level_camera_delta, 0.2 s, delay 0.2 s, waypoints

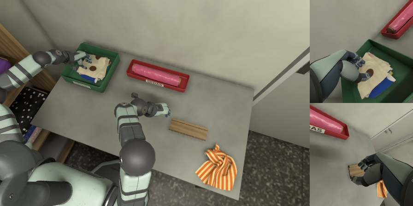R 20 821 317, 0 100 -1, 94 0 34, 33, tips 12 17 104, 18 62 105, 3 62 105, -11 62 102. L -381 836 615, 16 99 -2, -42 5 -91, 29, tips 12 -18 104, 18 -60 105, 3 -60 105, -11 -61 102. Base. Camera 957, -1 91 41, 100 1 0

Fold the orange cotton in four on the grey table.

R501500500500502501500t500500500i500500500m500500500r500499500 L510480470490492472501t500500500i500500500m500500500r500499500 B499500500
